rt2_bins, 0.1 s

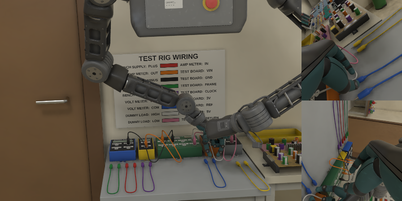R 86 -99 142, 86 -1 -51, 0 100 -2, 14, tips 15 26 125, 15 67 125, 6 43 75, -10 40 66. L 211 -122 36, 0 1 -100, 1 100 1, 6, tips 15 -32 124, 15 -62 126, 7 -44 74, -10 -41 66. Base. Camera -1296 153 610, 97 -3 -23, -4 -100 -4

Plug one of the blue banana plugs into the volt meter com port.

0 128 128 128 128 128 128 219 128 128 128 128 128 128 128 128 128 128 128 128 125 128 127 128 128 128 238 128 128 128 128 128 128 128 128 128 128 128 128 128 128 128
